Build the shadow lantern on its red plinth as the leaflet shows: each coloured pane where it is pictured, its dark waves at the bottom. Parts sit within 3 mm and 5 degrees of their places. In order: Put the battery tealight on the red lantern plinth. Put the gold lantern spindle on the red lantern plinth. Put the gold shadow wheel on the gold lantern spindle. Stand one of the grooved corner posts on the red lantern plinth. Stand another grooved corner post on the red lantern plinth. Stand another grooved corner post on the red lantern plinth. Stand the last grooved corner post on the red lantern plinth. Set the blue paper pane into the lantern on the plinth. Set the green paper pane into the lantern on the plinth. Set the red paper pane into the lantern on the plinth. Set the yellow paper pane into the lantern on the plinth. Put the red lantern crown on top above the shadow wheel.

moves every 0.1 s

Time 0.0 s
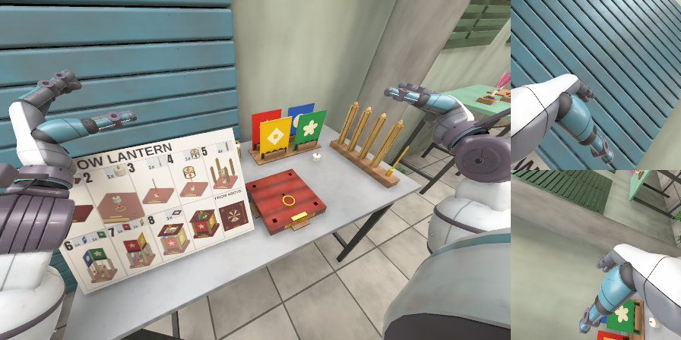C542 R596538371433483573571516569119t521486652i530630654m506630655e615642253 L418532341543485589584542466119t521513652i530370654m506370654e390627202 E468542

hold
R501497500e486504511 L500497500e512507504
R501491500e469504524 L500490500e531513512
R500483500e470495523 L500482500e542511516
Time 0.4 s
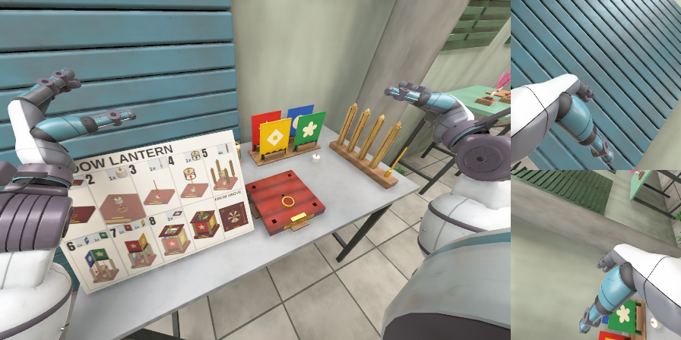C542 R597537371433483572571516569119t521486652i530630654m506630655e608645259 L418531341543485589584542466119t521514652i530370654m506370654e395631205 E468542

R500477500500500500500e485484516 L500476500e543504518
R500472499e496479513 L501471499e539498520
R500474499e499479509 L501474499e533493517
R500479500e497481505 L500479500e528491511
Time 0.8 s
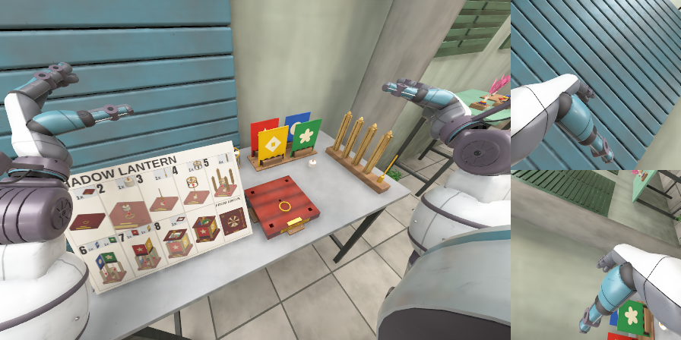C542 R595536373433483572571516569119t521486652i530630654m506630655e603647267 L417529343543486589584542466119t521514652i530370654m506370654e410641215 E468542

R500480501e496482503 L499481500e527490510
R500480501e495481504 L500480500e529489511
R500484500e492483501 L501484501e531490509
R500491500e491489498 L500492501e530494506
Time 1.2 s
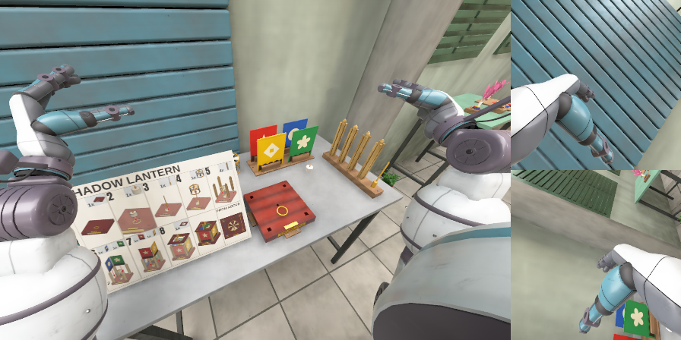C542 R594537375433483572571516569119t521486652i530630654m506630655e600647270 L416530345543485589584542466119t521514652i530370654m506370654e421644221 E468542

R499498501 Le522500504
L499501500
hold
hold
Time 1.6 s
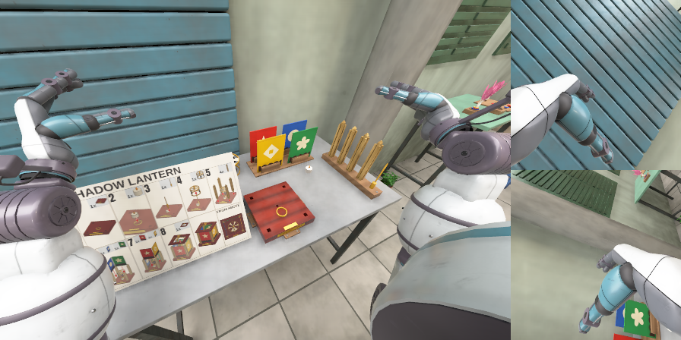C542 R593538375433483572571516569119t521486652i530630654m506630655e598648270 L416532345543486589584542466119t521514652i530370654m506370654e426646222 E468542

L500499500
hold
Li501500500
Li502500500m502500500
Li503500500m503500500
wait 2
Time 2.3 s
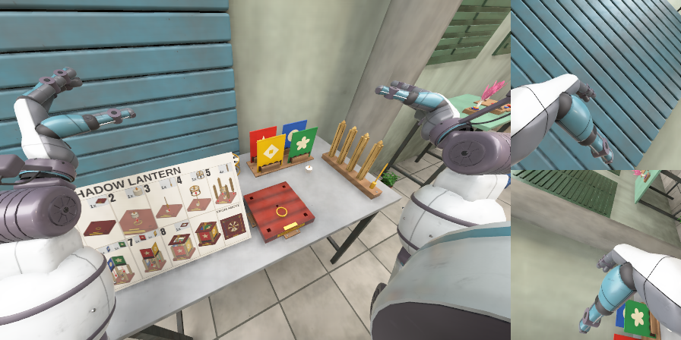C542 R593538375433483572571516569119t521486652i530630654m506630655e598648270 L415532345543485589584542466119t521514652i533371654m509370654e426646222 E468542

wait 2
Li501500500
B499499500
B496496499
B492491497
B488485495
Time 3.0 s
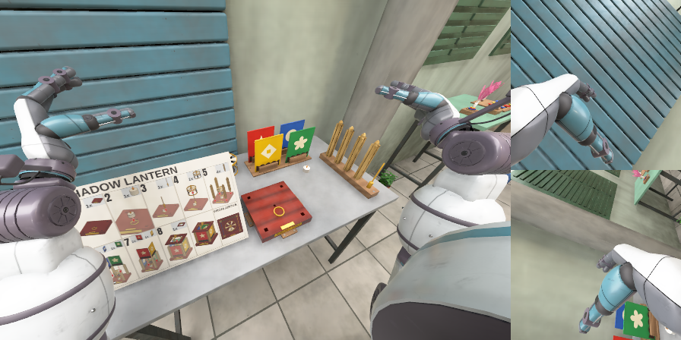C542 R594538375433483572571516569119t521486652i530630654m506630655e599648270 L416532345543485589585542466119t521514652i534371654m509370654e427646222 E468542

B484480494
R503501500 B480477493
B477473492
B474470491
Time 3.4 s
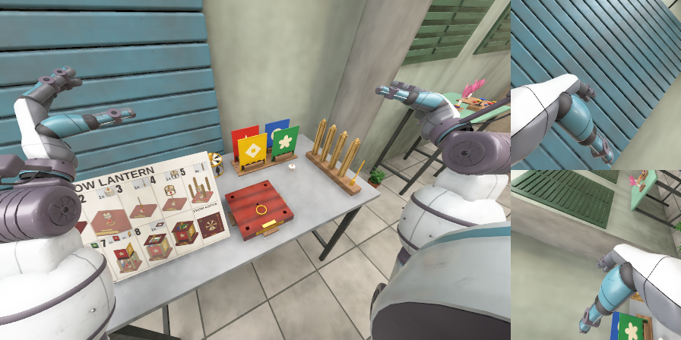C542 R594538375433483572571516569119t521486652i530630654m506630655e596648270 L416532345543485589584542466119t521514652i534371654m509370654e424646222 E468542

B472468491
B471466490
B470464489
B469463489
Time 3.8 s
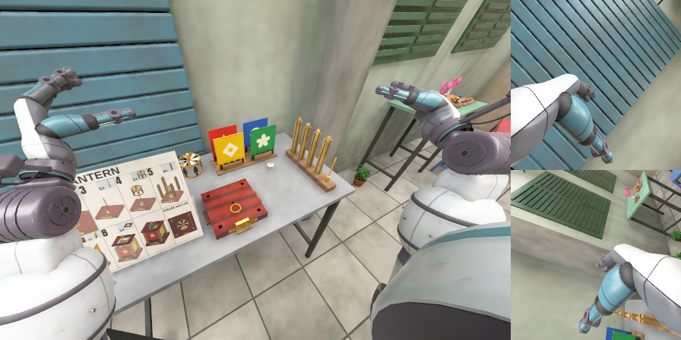C542 R594538375433483572571516569119t521486652i530630654m506630655e595648270 L416532345543485589584542466119t521514652i534371654m509370654e423646222 E468542

B468463489
B469464489
B471466489
B472468490
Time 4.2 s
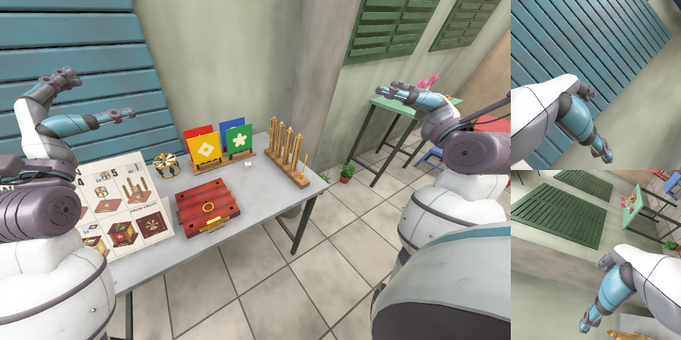C542 R594538375433483572571516569119t521486652i530630654m506630655e595648270 L416532345543485589584542467119t521514652i534371654m509370654e423646222 E468542

B474470491
B477473492
B481477493
B485482495
